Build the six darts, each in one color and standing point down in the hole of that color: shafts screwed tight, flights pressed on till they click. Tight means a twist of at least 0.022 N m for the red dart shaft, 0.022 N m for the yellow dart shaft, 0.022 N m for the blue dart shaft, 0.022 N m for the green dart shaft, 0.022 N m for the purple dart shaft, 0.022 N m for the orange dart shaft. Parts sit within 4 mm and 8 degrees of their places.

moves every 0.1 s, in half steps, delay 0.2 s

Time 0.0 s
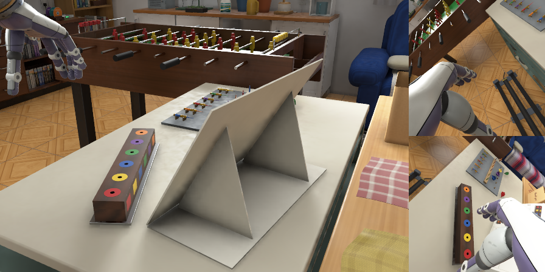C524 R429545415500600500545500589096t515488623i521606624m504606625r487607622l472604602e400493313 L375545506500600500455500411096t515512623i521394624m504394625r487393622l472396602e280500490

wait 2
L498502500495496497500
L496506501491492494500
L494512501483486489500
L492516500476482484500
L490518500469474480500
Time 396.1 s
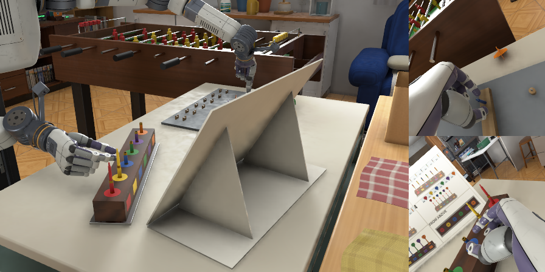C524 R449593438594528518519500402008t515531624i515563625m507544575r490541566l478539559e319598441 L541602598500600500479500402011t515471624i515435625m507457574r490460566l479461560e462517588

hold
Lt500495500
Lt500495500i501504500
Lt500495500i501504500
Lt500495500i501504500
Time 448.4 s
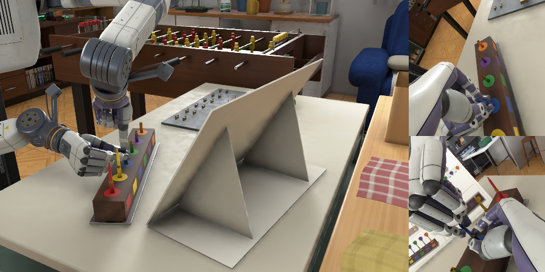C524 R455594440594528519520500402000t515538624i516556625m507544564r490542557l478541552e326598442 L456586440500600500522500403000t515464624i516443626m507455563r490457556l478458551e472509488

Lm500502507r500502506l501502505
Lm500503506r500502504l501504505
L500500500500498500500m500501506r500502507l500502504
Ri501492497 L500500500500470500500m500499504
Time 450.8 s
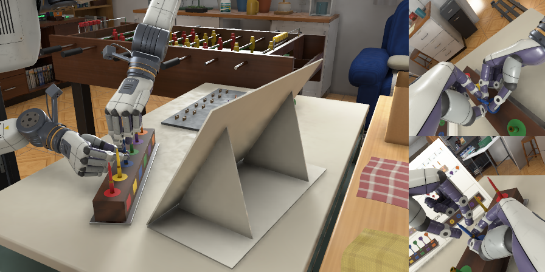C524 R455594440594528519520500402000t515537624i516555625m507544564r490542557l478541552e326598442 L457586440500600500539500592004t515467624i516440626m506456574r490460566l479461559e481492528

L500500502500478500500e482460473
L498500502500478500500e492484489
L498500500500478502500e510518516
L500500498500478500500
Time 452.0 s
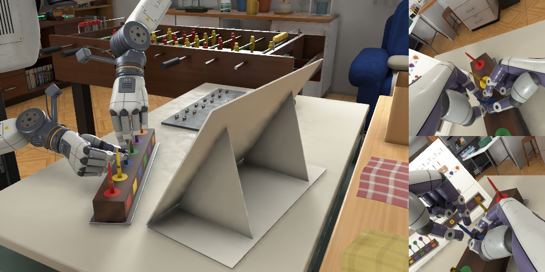C524 R455594440594528519520500402000t515537624i516555625m507544564r490542557l478541552e326598442 L457586440500600500492500600004t515467624i516440626m506456574r490460566l478461559e482495531

L500500502500400500500
L500498500500394498500e499532425
L498500498500420498500
L496500499502460498500
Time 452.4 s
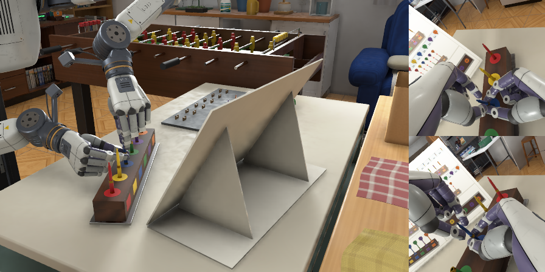C524 R455594440594528519520500402000t515537624i516555625m507544564r490542557l478541552e326598442 L457586440499600500446500584004t515467624i516440626m506456574r490460566l479461559e483504527

hold
hold
Lt500498500i500501500
Rt501510497i501490496 L500500500500500500500t500495500i500506500
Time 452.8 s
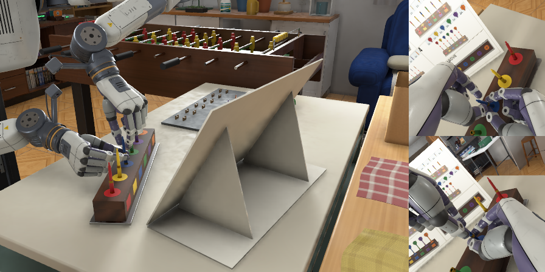C524 R455594440594528519520500402000t515537624i516555625m507544564r490542557l478541552e326598443 L457586440500600500420500560004t515467624i516440626m506456574r490460566l479461559e483506518

Rt502511497i502489496m500501499 Lt500495500
Rr500501499l500500499 Lt500495500i501506500
Rt501511497 Lt500498499i501503499
Rm500500499 Lt500494498i501506498m500500499r500500499l500500499
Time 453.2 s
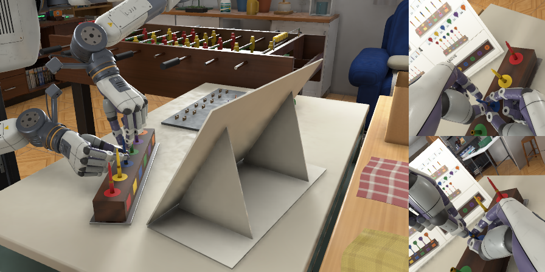C524 R455594440594528519520500402000t515537624i516555625m507544564r490542557l478541552e326598442 L457585440500600500420500560000t515464625i516444626m506456574r490460566l479461559e483506518

Lt501490496i502510495m500500497r500500497l501500497
Lt501488496i502511496
Lt501488496i502511496m500500497r500500497
L500500498500526500500m500500497r500500497l501500498
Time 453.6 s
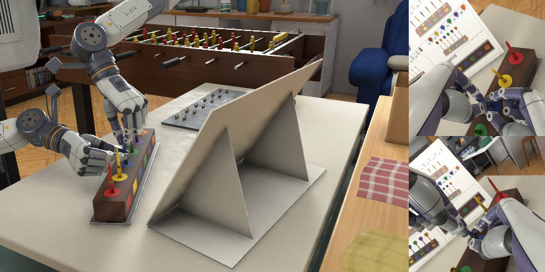C524 R455594440594528519520500402000t515538624i517555625m507545563r490543556l478541551e326598443 L457585440500600500420500560000t515462624i517446625m506456573r490460565l479461558e483506518

L500500498500566500500m500500497l500500498e506480558
L502500500500596500500m500500497r500500497l500500498
L500500502500604502500t502489496m500500497r500500497l500500498e499462566
L500500500498580500500
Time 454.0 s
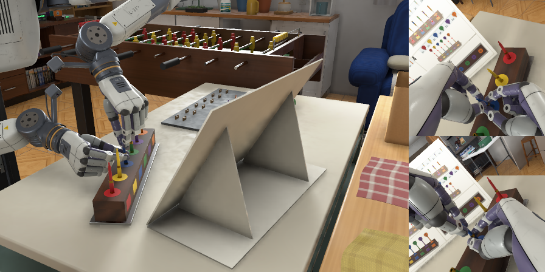C524 R455594440594528519520500402000t516538624i517556625m507545563r490543556l478541551e325598442 L457586440500600500434500575000t515462624i517447625m506456569r490460561l479461555e483505523

L502498498498540500500m500500497r500499498l500499498
hold
Lm500500497r500499498l500499498
hold
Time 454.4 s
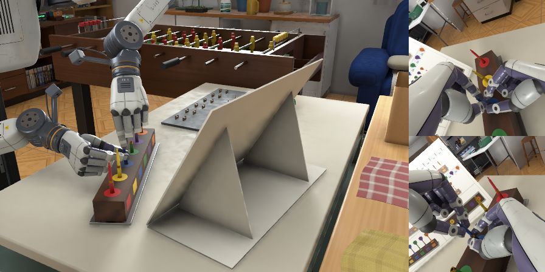C524 R455594440594528519520500402000t515538624i517556625m507545563r490543556l478541551e326598442 L457586440501600500482500598000t516462624i517446626m506456566r490460558l479460553e483499532

L500500500500506500500
L498500500500516500500m500499499r499499499l500499499
L498500500500522500500
L500500500500524500500e494470491
